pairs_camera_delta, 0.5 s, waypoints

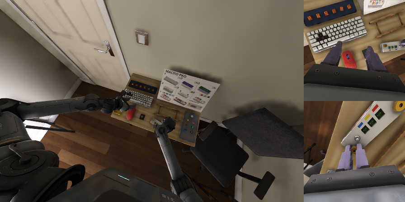R 110 217 839, 0 36 93, -31 -88 35, 15. L -152 14 748, 45 -6 89, 65 71 -28, 60. Base. Camera 903, 0 -36 -93

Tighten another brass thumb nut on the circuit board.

R: position x=-1 y=-1 z=+1 rotation rx=+0.0 ry=+19.5 rz=+50.0 grip=+15 | L: position x=+0 y=+0 z=+0 | base forward=+0 left=+0 turn_left=+0.0
